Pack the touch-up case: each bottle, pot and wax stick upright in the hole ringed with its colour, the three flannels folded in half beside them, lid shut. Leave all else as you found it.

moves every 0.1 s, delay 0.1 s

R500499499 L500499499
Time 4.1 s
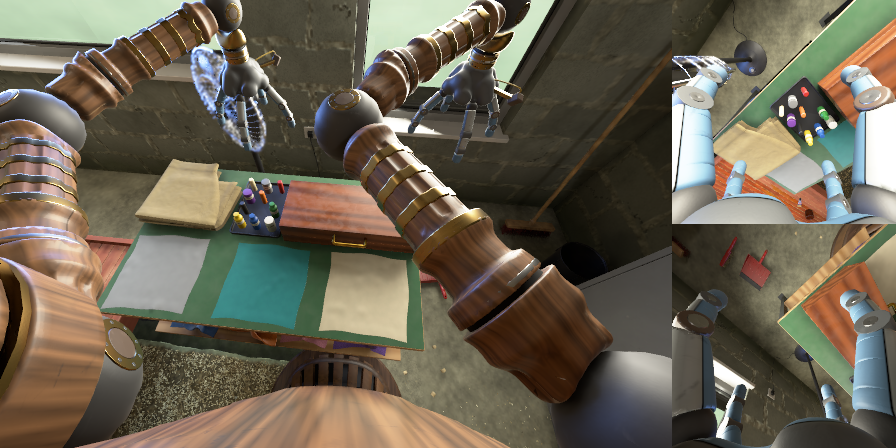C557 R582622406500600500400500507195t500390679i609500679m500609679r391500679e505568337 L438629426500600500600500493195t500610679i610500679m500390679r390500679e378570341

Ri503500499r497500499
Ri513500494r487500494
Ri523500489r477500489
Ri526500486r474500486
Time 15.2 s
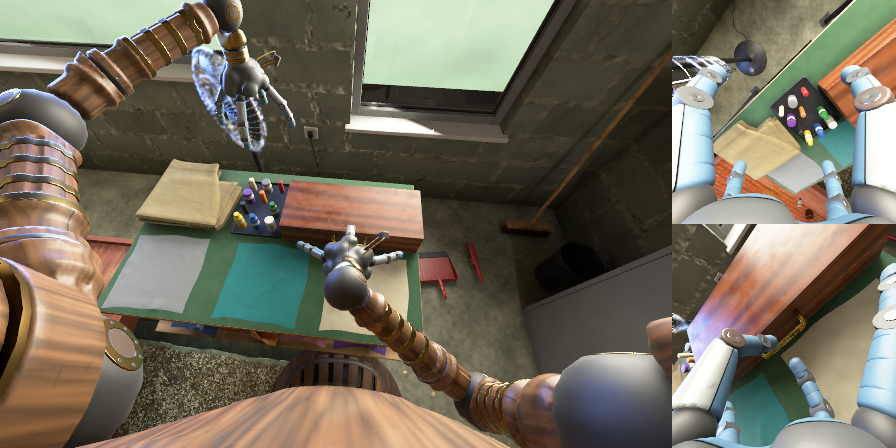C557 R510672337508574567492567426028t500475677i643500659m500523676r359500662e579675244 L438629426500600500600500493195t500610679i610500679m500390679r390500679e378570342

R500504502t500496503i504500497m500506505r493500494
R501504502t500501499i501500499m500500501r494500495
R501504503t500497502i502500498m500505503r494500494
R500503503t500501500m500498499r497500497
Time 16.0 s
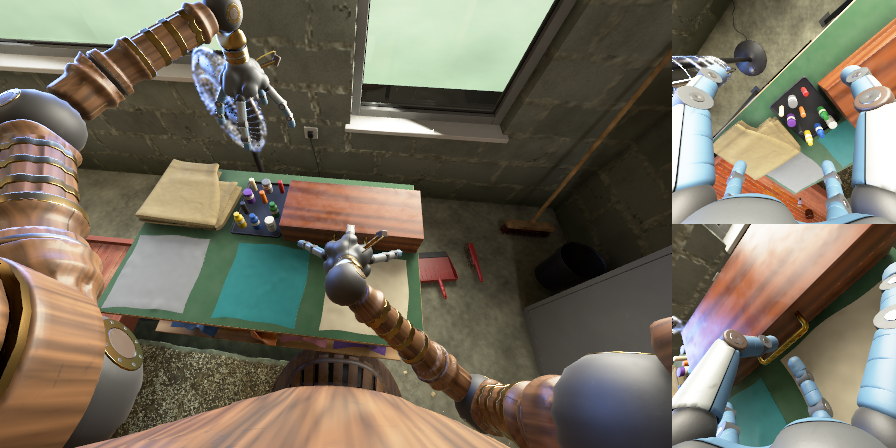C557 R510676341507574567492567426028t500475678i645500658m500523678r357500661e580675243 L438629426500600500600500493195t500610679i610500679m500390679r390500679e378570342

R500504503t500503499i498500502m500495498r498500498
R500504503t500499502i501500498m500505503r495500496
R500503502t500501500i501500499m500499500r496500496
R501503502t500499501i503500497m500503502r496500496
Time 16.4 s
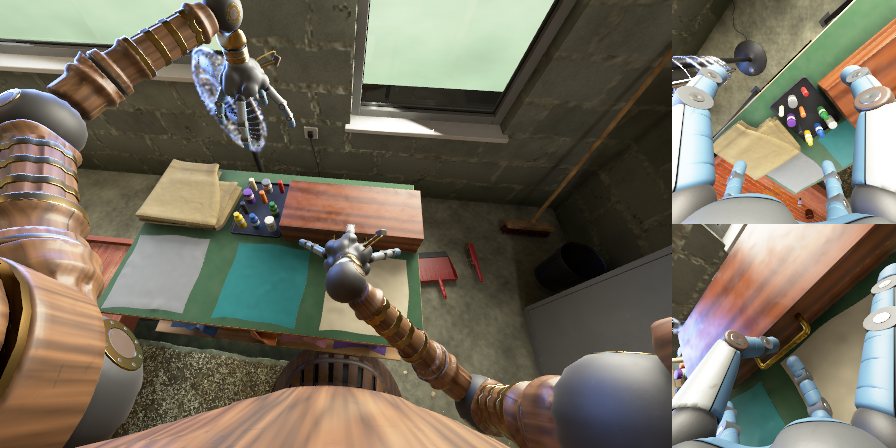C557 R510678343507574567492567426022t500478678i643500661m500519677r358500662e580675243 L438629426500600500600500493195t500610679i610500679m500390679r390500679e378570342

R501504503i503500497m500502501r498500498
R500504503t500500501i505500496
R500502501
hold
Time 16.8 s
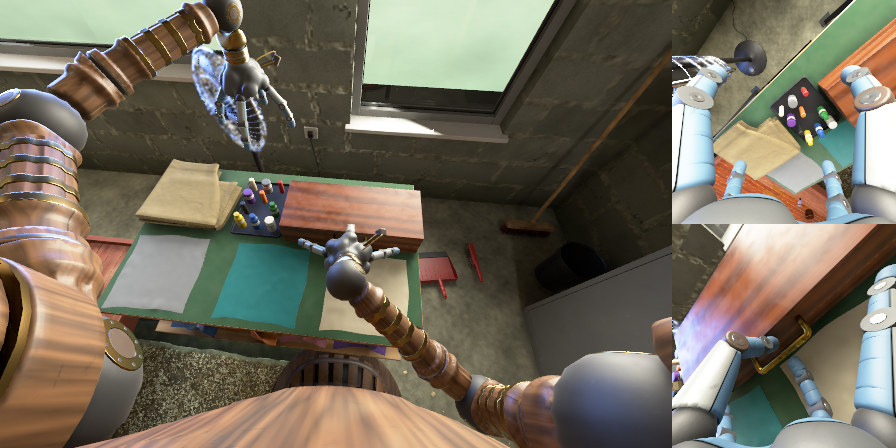C557 R510680344508574567492567426026t500477679i642500661m500522679r354500658e580675243 L438629426500600500600500493195t500610679i610500679m500390679r390500679e378570342

hold
Rt500503500i502500498m500498500
Rt500505500m500495500
Rt500505500
Rt500505500m500495500
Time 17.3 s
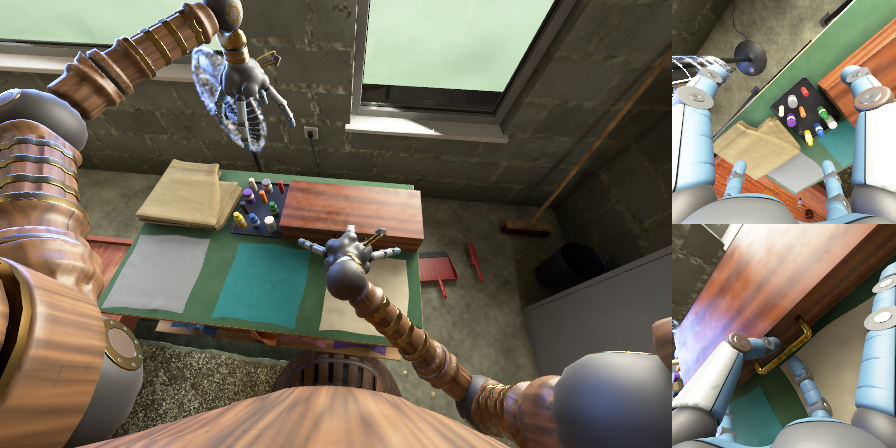C557 R510680344507574567492567426022t500480679i644500659m500521679r354500657e580675243 L438629426500600500600500493195t500610679i610500679m500390679r390500679e378570342

Rt500505500i502500498m500495500
Rt500505500m500495500
Rt500506500m500495500
Rt500501500m500494500
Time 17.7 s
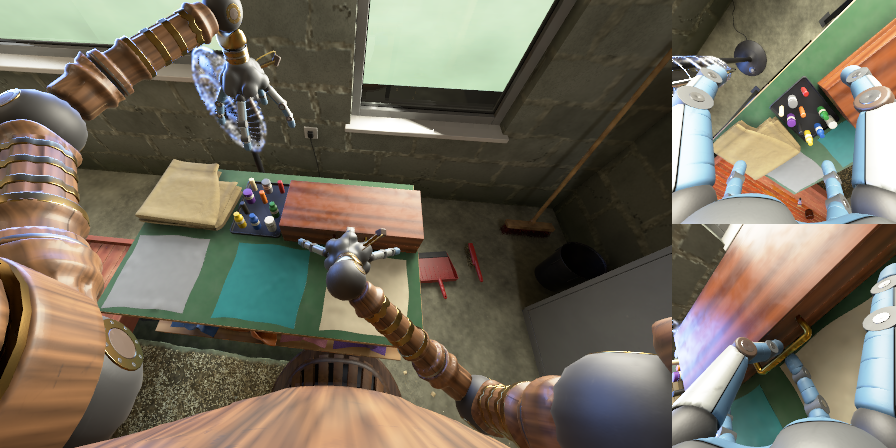C557 R510680344507574567492567426010t500486679i643500660m500515679r354500657e580675243 L438629426500600500600500493195t500610679i610500679m500390679r390500679e378570342

Rt500500499m500494500
Rm500494500
Rt500511495i502500498m500489493r502500502
Rt500520489i498500501m500477483r507500506
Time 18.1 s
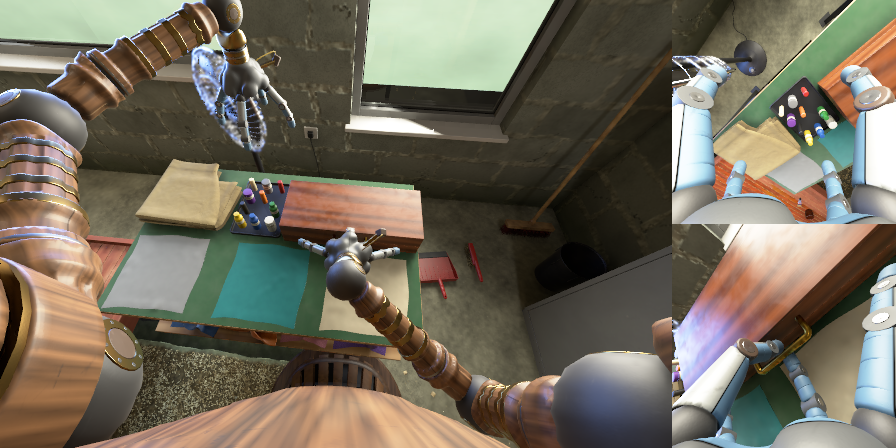C557 R510680344507574567492567426006t500485680i643500660m500511680r354500657e580675243 L438629426500600500600500493195t500610679i610500679m500390679r390500679e378570342

Rt500527483i494500505m500467473
Ri492500506r508500506
Ri494500504m500469476r508500506
Ri496500503m500471478r508500506
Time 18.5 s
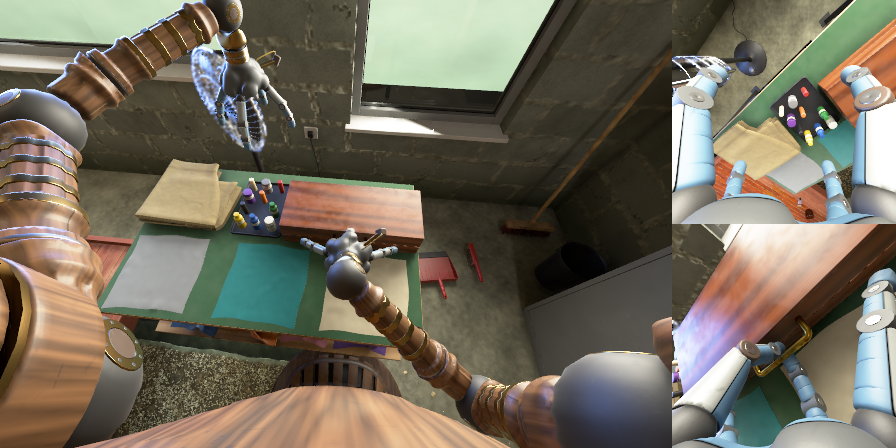C557 R510681344507574567492567426000t500490679i635500667m500507677r361500663e580675242 L438629426500600500600500493195t500610679i610500679m500390679r390500679e378570342

Ri499500501r508500505
Ri501500499r508500505
Rt500503498i516500487m500498499r488500490
Rt500512492i512500490m500486490r491500494
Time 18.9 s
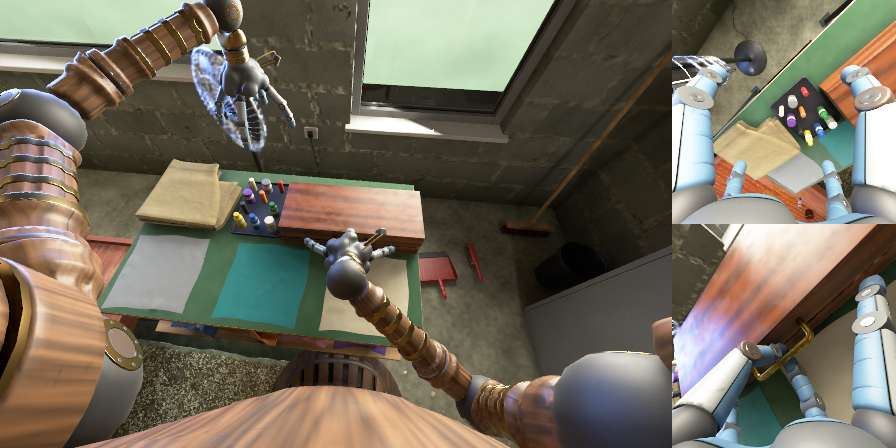C557 R510680344507574567492567426000t500492677i629500671m500504675r371500670e580675242 L438629426500600500600500493195t500610679i610500679m500390679r390500679e378570342

R499496498499499500500t500521486i503500498m500474480r499500499
R500492499498499500500t500521485i492500506m500474479r508500505
R500489500497500500500i492500506
R499487500497500500500i492500506r508500505
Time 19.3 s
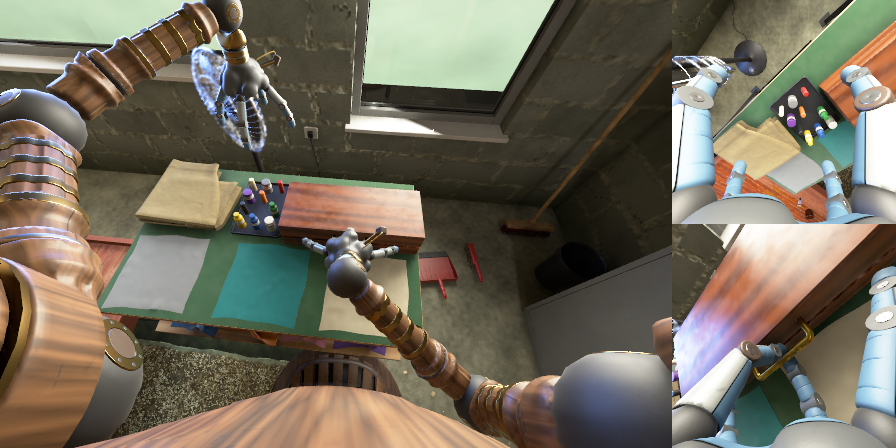C557 R510679344507575565492566425000t500492677i637500665m500504675r367500667e578675243 L438629426500600500600500493195t500610679i610500679m500390679r390500679e378570342

R500486501497500500500i492500505r507500504
R500485501496500501500r507500504
R500484502496500501500i497500502r507500504
R500483503496500500500i497500502r506500503
